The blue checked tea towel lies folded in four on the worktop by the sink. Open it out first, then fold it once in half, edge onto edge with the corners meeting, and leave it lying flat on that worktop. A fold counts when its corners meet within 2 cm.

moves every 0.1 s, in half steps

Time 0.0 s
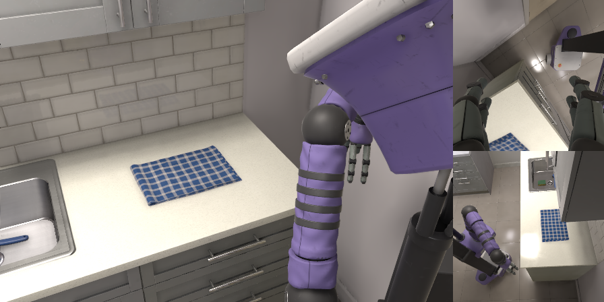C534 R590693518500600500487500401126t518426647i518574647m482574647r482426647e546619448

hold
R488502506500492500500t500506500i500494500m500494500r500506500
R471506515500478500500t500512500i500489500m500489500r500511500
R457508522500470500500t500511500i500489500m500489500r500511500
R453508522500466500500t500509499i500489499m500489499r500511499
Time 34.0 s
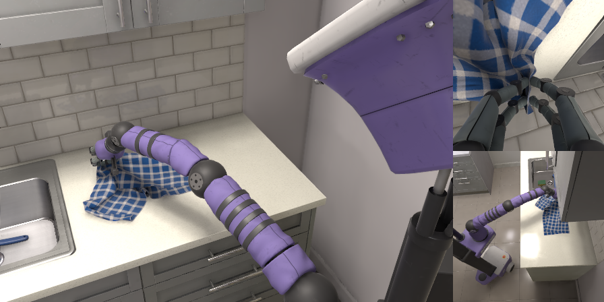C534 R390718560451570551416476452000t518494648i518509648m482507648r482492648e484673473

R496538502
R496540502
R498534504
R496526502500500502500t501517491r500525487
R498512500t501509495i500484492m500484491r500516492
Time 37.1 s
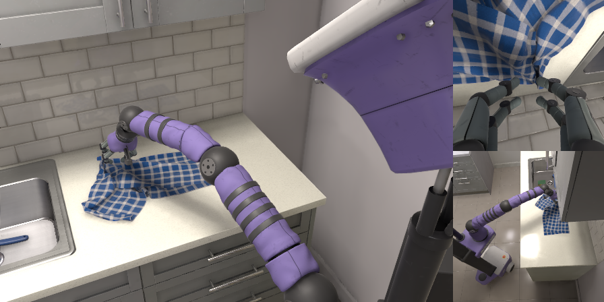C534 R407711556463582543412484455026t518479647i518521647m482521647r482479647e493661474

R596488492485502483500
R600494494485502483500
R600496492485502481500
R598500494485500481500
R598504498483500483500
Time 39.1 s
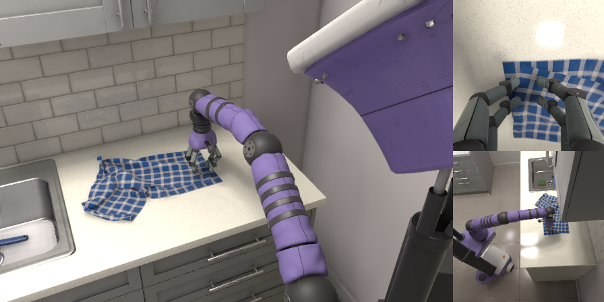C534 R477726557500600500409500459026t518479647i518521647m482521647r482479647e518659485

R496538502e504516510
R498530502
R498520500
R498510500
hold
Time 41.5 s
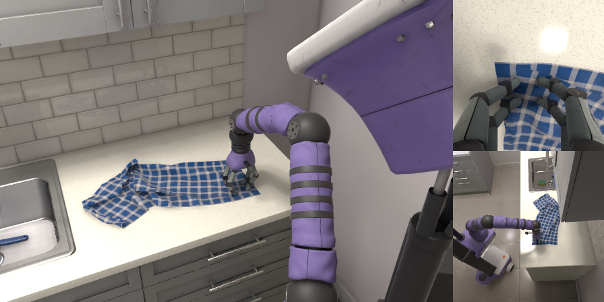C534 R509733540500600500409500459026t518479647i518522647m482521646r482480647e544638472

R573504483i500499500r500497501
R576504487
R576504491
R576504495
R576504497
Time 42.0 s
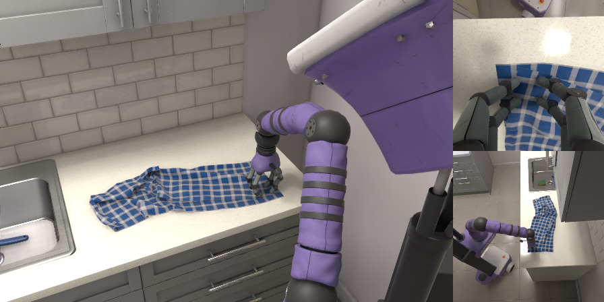C534 R529733537500600500409500459026t518479647i518522647m482521646r482479647e554634467

R578504497
R578504499i500499500
R572504499
R566504500
R554504500
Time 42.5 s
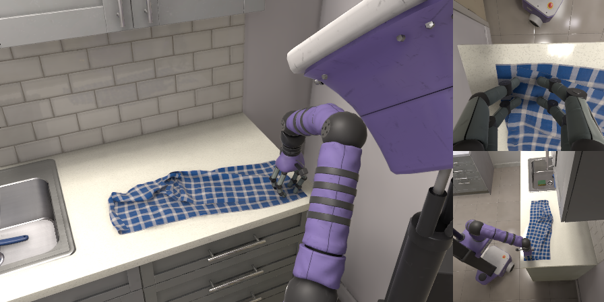C534 R548733537500600500409500459026t518479647i518521647m482521646r482479647e562633464

R540504499i500498500
R526504499
hold
Ri500499500r500496500
hold
hold
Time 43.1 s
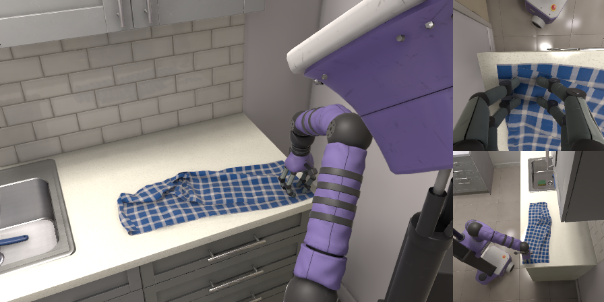C534 R553733537500600500409500459025t518479647i518520647m482521646r482478646e564633463

R500482500t500495500i500506500m500506500r500492501
R500460500500502500500t500493500i500509500m500509500r500489501
R496442498i500508500m500507500r500494500
R490432498i500504500m500503500r500499500
R482430501r500502500
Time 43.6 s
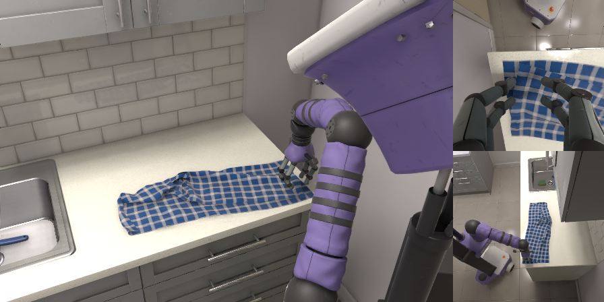C534 R552721537500600500408500460040t518472647i518528647m482528647r482470647e562630460

R476436501r500502500
R474452501
R478468503
R486484503
R496494500
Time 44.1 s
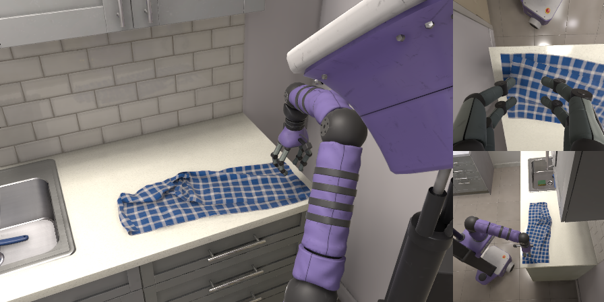C534 R547710537500600500408500460040t518472647i518528647m482528647r482471647e558627457

hold
hold
R478502493t500498500i500502500m500502500r500499500
R453502484
R429500475
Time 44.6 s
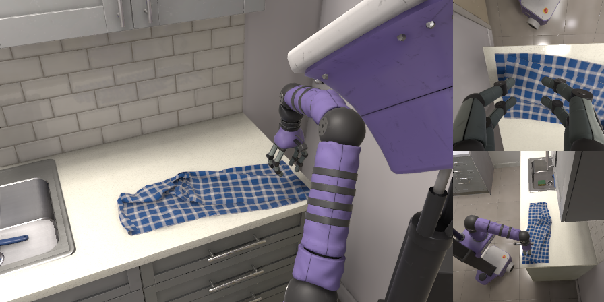C534 R542710535500600500408500460043t518471647i518529647m482529647r482471647e556626457

R415500469
R405500465
R401500464e468488489
R399502464500498500500e470492491
R399500464e466494493
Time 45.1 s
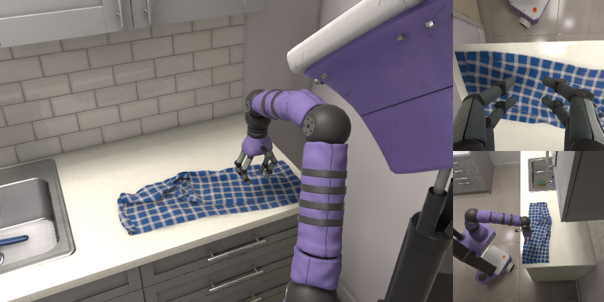C534 R516710526500600500409500459044t518470647i518530647m482530647r482471647e547622453

R399500462500500500500e464496497
R399500464
R401502464
R401502464
R401502464
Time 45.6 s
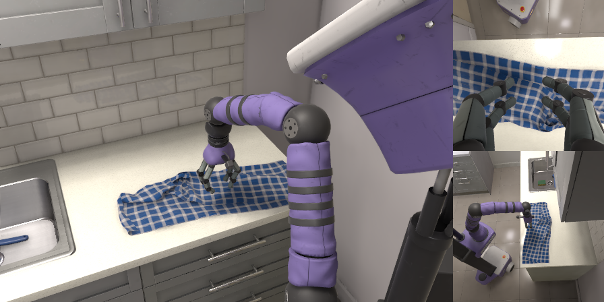C534 R488711516500600500409501459044t518470647i518530647m482530647r482471647e536622453

R401502464
R399500464
R399502464
R401506468
R401512468
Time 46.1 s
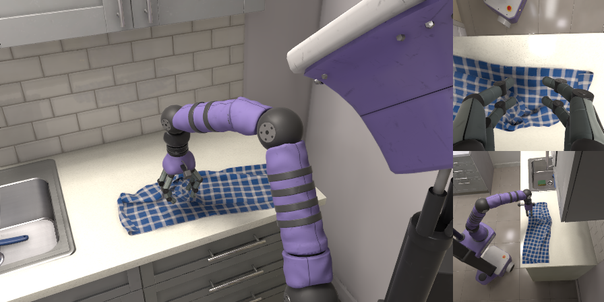C534 R460711506500600500409500459044t518470647i518530647m482530647r482471647e522626456

R401520470e443534522
R401528474e439540524
R407534477
R415536481
R433532486
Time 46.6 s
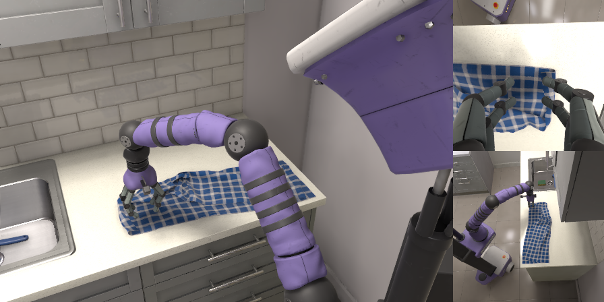C534 R433719499501600500409501459044t518470647i518530647m482530647r482471647e505637461

R454524492
R476512495
hold
hold
hold
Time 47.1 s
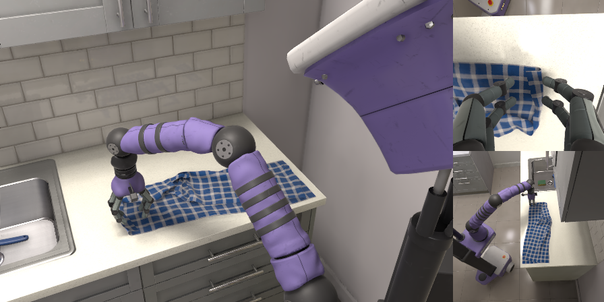C534 R427723498500600500409500459044t518470647i518530647m482530647r482471647e499641462

R492514496t500497500i500502500m500502500r500497500
R484526495t500494500i500506500m500506500r500493500
R482534495
R486534497
R492530498
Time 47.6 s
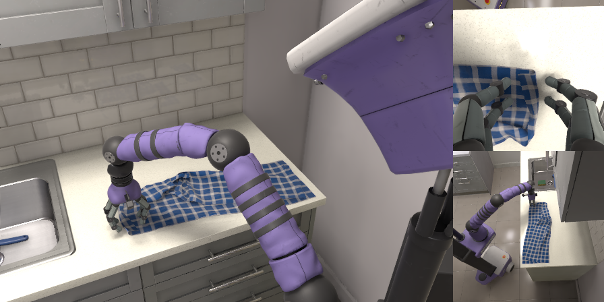C534 R423730497500600500409500459054t518465647i518535647m482535647r482464647e496644463

R496520498
R498508498
R498502498
R490500496
R482500491
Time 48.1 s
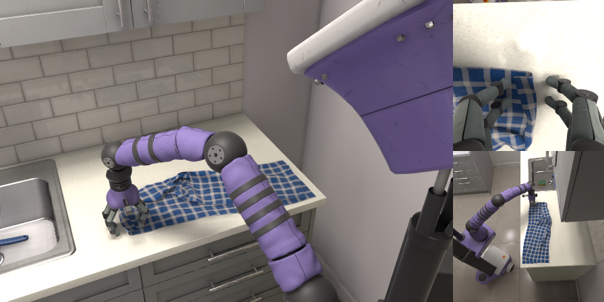C534 R422733496500600500409500459055t518465647i518536647m482536646r482464647e494646463

R476500487
R472498487
R469498485
R469500485
R471500485
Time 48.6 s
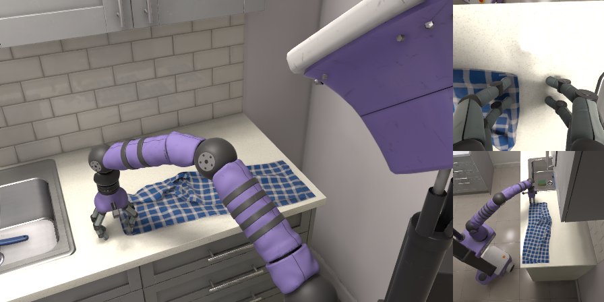C534 R414733492500600500409500459055t518465647i518536647m482536646r482464647e488649462

R472498487
R474500487
R478500489
R488498492
hold
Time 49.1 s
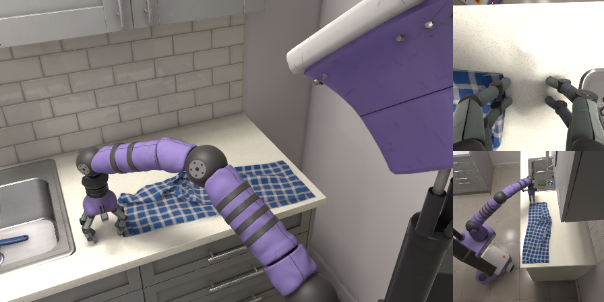C534 R408732489500600500409500459055t518465647i518536647m482536646r482464647e484652460

hold
R508480502t500503500i500497500m500497500r500503500
R518462505t500509500i500492500m500492500r500509500
R544460512t500512500i500488500m500488500r500512500
R569470521t500513500i500488500m500488500r500513500e562456512
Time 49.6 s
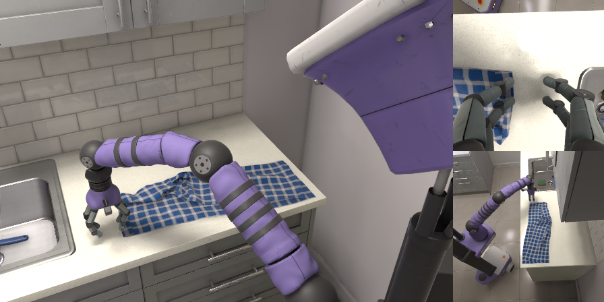C534 R412727490500600500409500459041t518472647i518530647m482530647r482470647e488647460

R583486527t500506500i500489500m500488500r500512500
R585504529t500506500i500495500m500495500r500506500
R569524523t500501500r500502500
R549538516t500506498i500494498m500495498r500506498
R526536509t500501500i500498500m500498500r500502500
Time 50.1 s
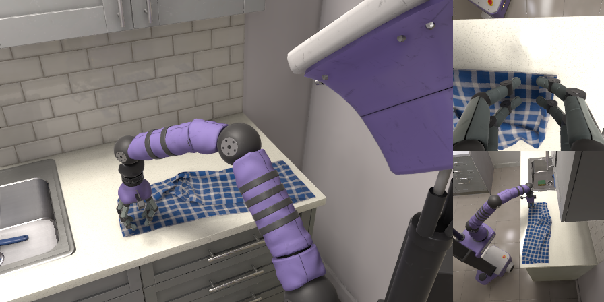C534 R432730497500600500409500459022t518481647i518520646m482520646r482481647e503639463

R512526504t500504499i500495499m500496499r500505498
R504514502t500499501i500501501m500500501r500499501
Rr500499500
R500500500
Rt500498500
hold
Rm500501500
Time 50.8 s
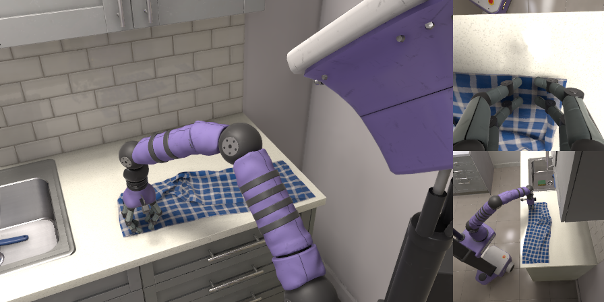C534 R433733497500600500409500459019t518482646i518517646m482517646r482483646e503640464

R500502500
Ri500502500
R500504498i500503501
R504504488500502500500t500499501
R509502474500504500500
R514502457500506500500
R516504445500508500500i500503501
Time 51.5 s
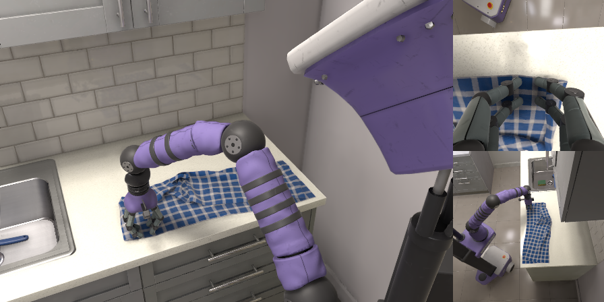C534 R436733491500600500407500463019t518482647i518517646m482518646r482483646e505637461

R518504439500508500500
R518504441498508500500
R516504451498506500500
R511504466500504500500
R507504482
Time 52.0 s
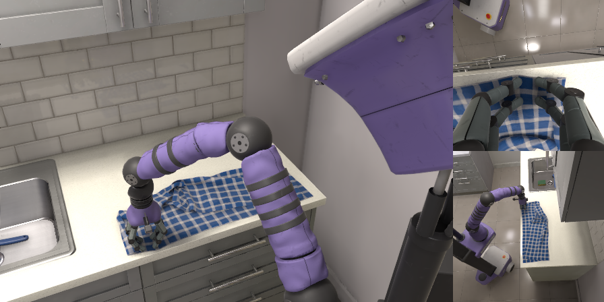C534 R439733479500600500405500467019t518482647i518518646m482518646r482483646e507630454

hold
R500504498
R500504498i500503501
hold
R500496500t500495500i500506501m500503500r500497500
R502478504500508500500t500489500i500512501m500507500r500492500
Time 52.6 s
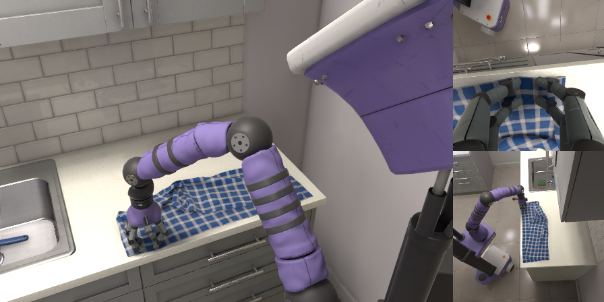C534 R440732478500600500405500468025t518480647i518521647m482519646r482481646e508629453

R504456510500516500500t500491500i500510501
R511436524500522500500t500497500i500503500
R516428541500526500500
R522434559500528500500t500502500i500497499
R529448573500528500500
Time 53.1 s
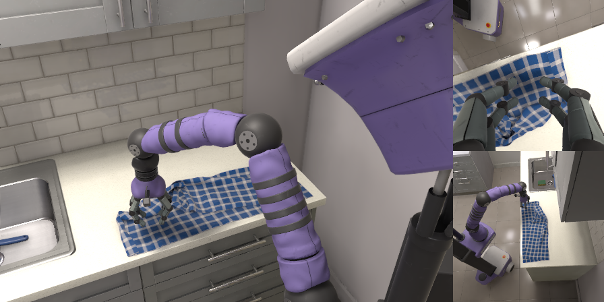C534 R444715489500600500400500491035t518475647i518526647m482525646r482475646e512626450

R533464579498528500500
R531476579500526500500
R524482565500520500500
R518488545500514500500
R511494524500508500500
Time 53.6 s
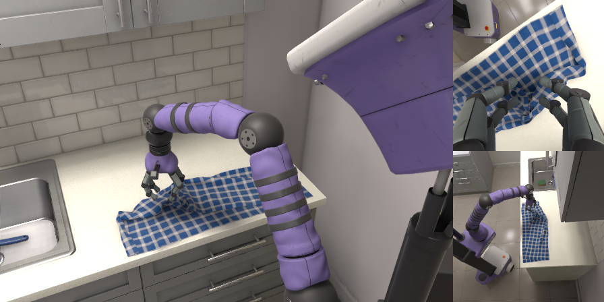C534 R451710506500600499401500510034t518475647i518525647m482525646r482475646e514628456

hold
R500500500
hold
R500500502502502500500
R503500516502514500500
R503500530502528500500
